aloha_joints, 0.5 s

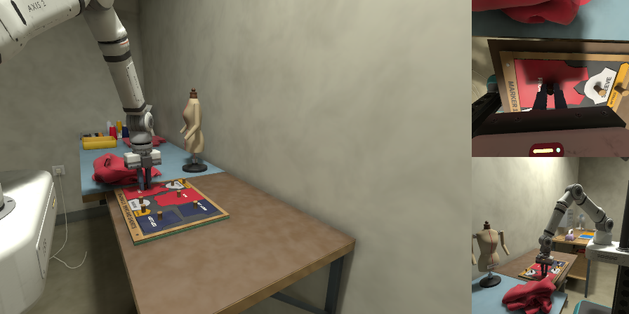R joints -52 52 101 -1 27 -44, 395 425 31, 1 0 -100, 99 11 1, 12. Torso joints 578. Base. Camera 228 -401 336, 53 81 -24, 84 -55 2
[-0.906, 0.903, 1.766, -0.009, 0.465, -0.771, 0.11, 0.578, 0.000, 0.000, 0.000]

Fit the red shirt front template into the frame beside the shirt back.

[-0.906, 0.908, 1.763, -0.009, 0.465, -0.771, 0.21, 0.578, 0.000, 0.000, 0.000]
